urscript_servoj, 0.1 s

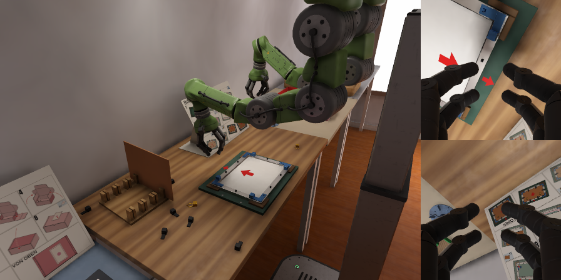R joints 15 -6 58 68 118 145 51, 517 -333 235, 12 -11 -99, 58 81 -1, 24, tips 18 -20 147, 18 20 147, -18 20 146, -18 -20 146. L joints -7 -5 61 43 131 143 -24, 472 115 136, -23 -10 -97, 89 39 -25, 27, tips 18 21 147, 18 -22 147, -18 -22 147, -18 22 147. Torso joints 839. Base. Camera -106 913 668, 54 -72 -44, -81 -58 -3
servoj([0.2635, -0.1117, 1.0163, 1.1909, 2.0575, 2.5320, 0.8855]) # right
rq_move(206) # right
set_thumb([0.018, -0.020, 0.147]) # right
set_index([0.018, 0.020, 0.147]) # right
set_middle([-0.018, 0.020, 0.146]) # right
set_ring([-0.018, -0.020, 0.146]) # right
servoj([-0.1274, -0.0919, 1.0606, 0.7463, 2.2925, 2.5002, -0.4106]) # left
rq_move(201) # left
set_thumb([0.018, 0.021, 0.147]) # left
set_index([0.018, -0.022, 0.147]) # left
set_middle([-0.018, -0.022, 0.147]) # left
set_ring([-0.018, 0.022, 0.147]) # left
set_torso([0.839])
set_base([0.000, 0.000, 0.0000])

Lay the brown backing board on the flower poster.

set_thumb([0.018, -0.021, 0.147]) # right
set_index([0.018, 0.021, 0.147]) # right
set_middle([-0.018, 0.019, 0.146]) # right
set_ring([-0.018, -0.019, 0.147]) # right
servoj([-0.0260, -0.0308, 1.0526, 0.7567, 2.2709, 2.5196, -0.3162]) # left
rq_move(210) # left
set_thumb([0.018, 0.019, 0.146]) # left
set_index([0.018, -0.018, 0.146]) # left
set_middle([-0.018, -0.018, 0.146]) # left
set_ring([-0.018, 0.018, 0.146]) # left
